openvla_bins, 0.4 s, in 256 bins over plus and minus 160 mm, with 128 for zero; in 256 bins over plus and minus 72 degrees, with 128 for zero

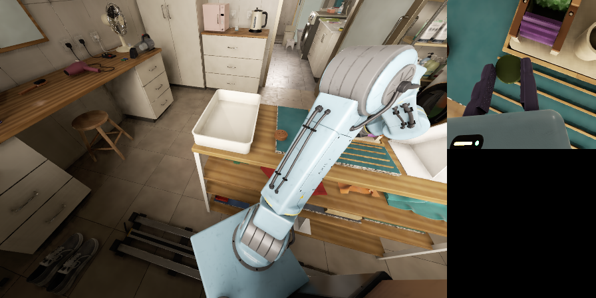R 475 -93 614, -19 -9 98, 97 -19 17, 34. Base. Camera 493, 0 -66 -75

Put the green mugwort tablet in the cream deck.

192 98 137 128 136 136 99 128 128 128
